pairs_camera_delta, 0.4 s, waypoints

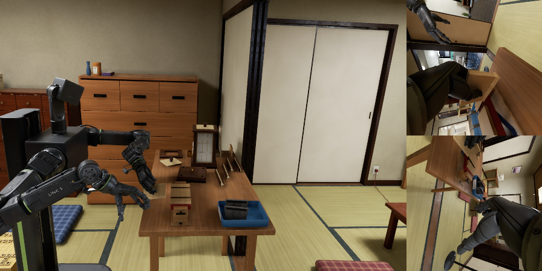R -234 258 1016, 42 90 -11, 61 -19 77, 81, tips 13 -10 103, 18 89 104, 3 90 105, -11 90 102, -24 88 86. L -217 240 1321, 61 76 22, -10 -20 97, 8, tips 13 -29 105, 20 -49 106, 5 -50 106, -8 -35 49, -18 -35 44. Base. Camera 1492, 4 -96 -27

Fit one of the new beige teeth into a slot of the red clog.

R: position x=+0 y=+0 z=+0 thumb thumb_x=+0 thumb_y=+0 thumb_z=+0 index index_x=+0 index_y=+0 index_z=+0 middle middle_x=+0 middle_y=+0 middle_z=+0 ring ring_x=+0 ring_y=+0 ring_z=+0 little little_x=+0 little_y=+0 little_z=+0 | L: position x=+5 y=+8 z=+3 rotation rx=+0.0 ry=+0.5 rz=+0.1 grip=-8 thumb thumb_x=+1 thumb_y=-9 thumb_z=-2 index index_x=-1 index_y=+5 index_z=-2 middle middle_x=+0 middle_y=+4 middle_z=-1 ring ring_x=+0 ring_y=+0 ring_z=+0 little little_x=+0 little_y=+0 little_z=+0 | base forward=+0 left=+0 turn_left=+0.0
